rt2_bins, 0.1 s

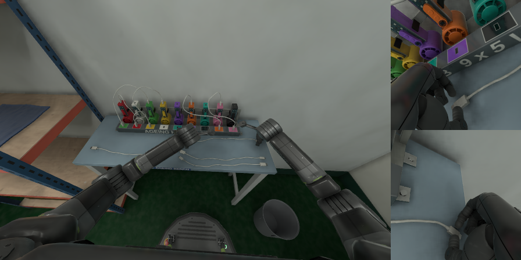R 520 -315 4, -5 -9 -99, 87 -49 0, 5, tips 18 33 106, 18 61 108, 6 44 74, -10 40 66, -21 39 60. L 488 80 10, -2 10 -100, -96 -30 0, 8, tips 17 -30 106, 18 -63 107, 6 -43 74, -10 -40 67, -22 -39 60. Base. Camera 92 3 580, 65 4 -76, 5 -100 0

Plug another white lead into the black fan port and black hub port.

0 128 128 126 128 128 128 242 128 128 128 128 128 128 128 128 128 128 128 128 128 128 128 128 128 124 128 128 129 233 128 128 128 128 128 128 128 128 128 128 128 128 128 128 128 128 128 128
